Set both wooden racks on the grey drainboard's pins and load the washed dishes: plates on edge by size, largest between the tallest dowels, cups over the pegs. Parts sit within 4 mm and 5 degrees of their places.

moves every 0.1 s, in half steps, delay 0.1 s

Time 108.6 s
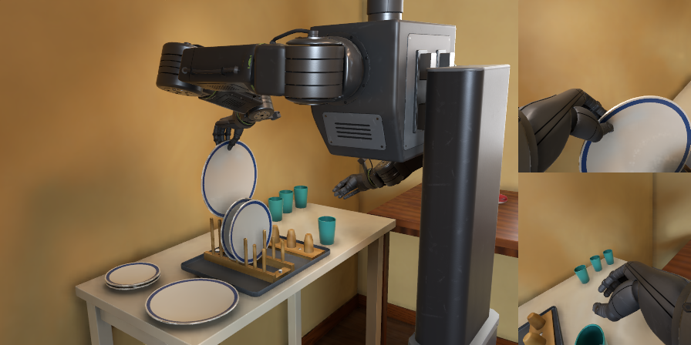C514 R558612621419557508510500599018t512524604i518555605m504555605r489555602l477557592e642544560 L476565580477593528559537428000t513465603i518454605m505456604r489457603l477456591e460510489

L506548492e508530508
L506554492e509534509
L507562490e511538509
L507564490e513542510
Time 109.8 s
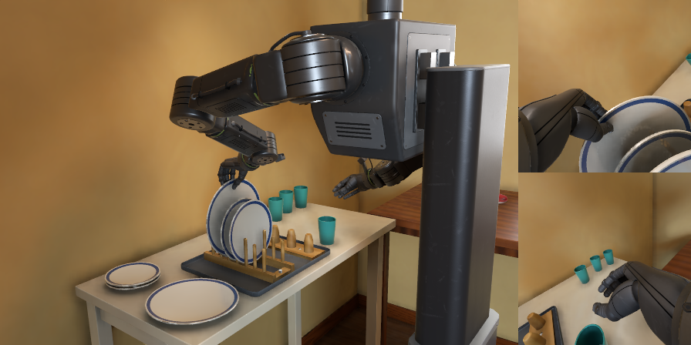C514 R558612621419557508510500599018t512524604i518555605m504555605r489555602l477557592e642544560 L477593579477593528559537428000t513465603i518454605m504455604r489457603l477456591e465527491

hold
hold
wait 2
L500500496t499481491i499512495m500505498r500502499
Lt500501500i500501500m500501500r500501500
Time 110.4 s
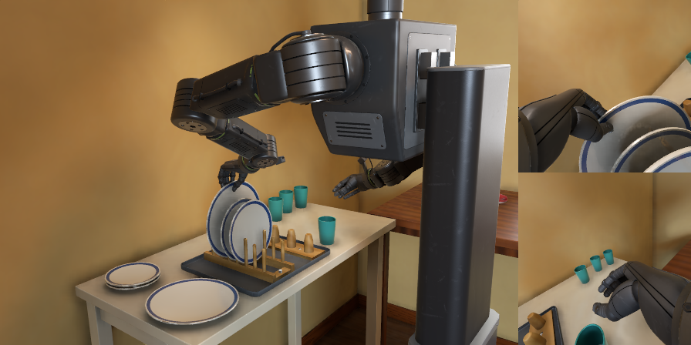C514 R558612621419557508510500599018t512524604i518555605m504555605r489555602l477557592e642545560 L477593579477593529559537428000t513465603i517454605m504455605r489457603l477456591e465527492

Li500499500m500499500r500499500l500499500
Lt500501500i501499500m500498500r500498500l500498500
L501500498t500501500i500498500m500497500r500497500l500497500
Lt500502500i500498500m500497500r500496500l500496500
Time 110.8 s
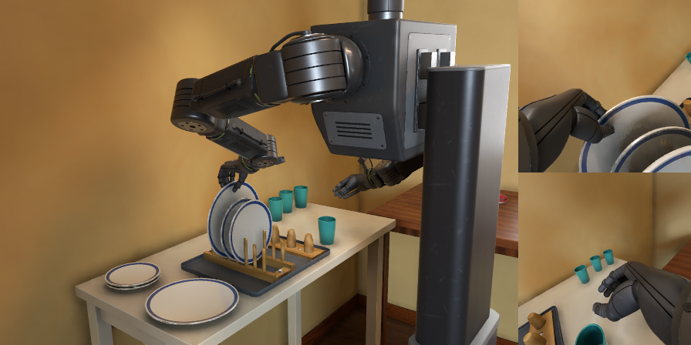C514 R558612621419557508510500599018t512524604i518555605m504555605r489555602l477557592e642545560 L477594578477593529559537428002t513467604i518452605m504453605r489456603l477455591e465527491

Lt500509500i500492500m500493500r501493499l499491500
Lr501493499l499491501
Li500495500r500492500l500492501
Li500499500r500495500
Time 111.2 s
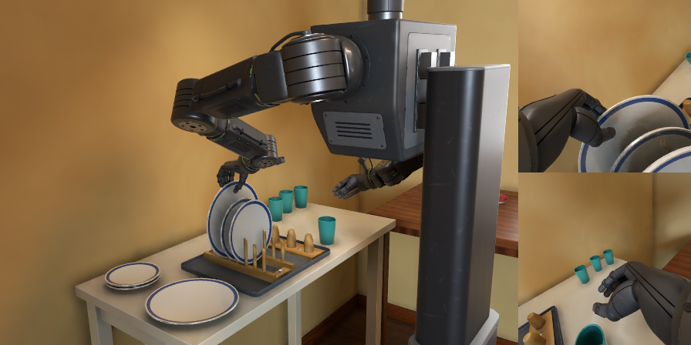C514 R558612621419557508510500599018t512524604i518555605m504555605r489555602l477557592e642545560 L477594579477593529559537428017t513474604i518444605m504447605r490449602l477446592e465527492

L499494497i500501500
L499488497t500500501
L499474497i500501500m499499500
L502458496
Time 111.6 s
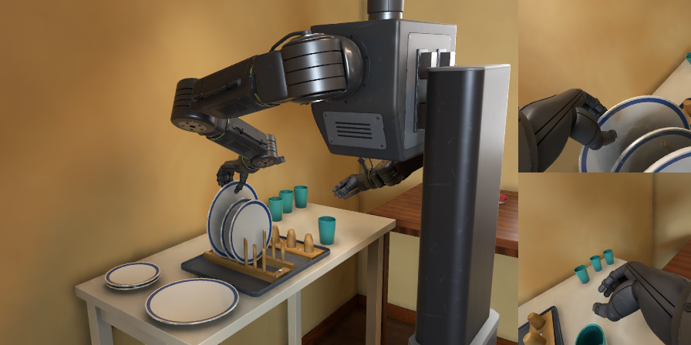C514 R558612621419557508510500599018t512524604i518555605m504555605r489555602l477557592e642545560 L477593579477593529559537428019t513476604i518445605m504446605r489445602l477443592e464526491

L499444493498498499500
L493440486497496497500e484460493
L483450469496490489500e474462480
L467470441491480481500e463470464
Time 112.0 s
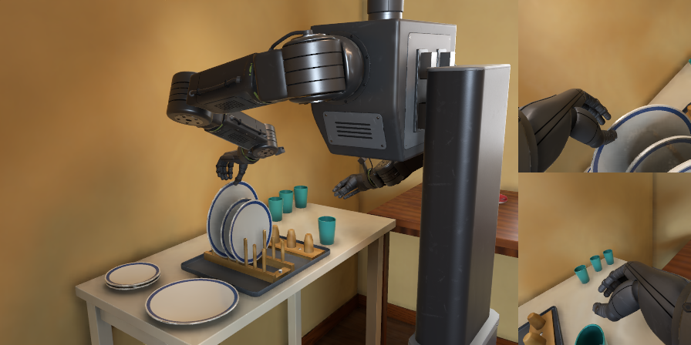C514 R558612621419557508510500599018t512524604i518555605m504555605r489555602l477557592e642545560 L477585578477593528561536429018t513476605i518445605m503445605r489445602l477443592e462521490

L449496414487470470500e453484444
L433516389484460462500e443492422
L424530372483454455500e443484416
L418538360484450453500e444484405
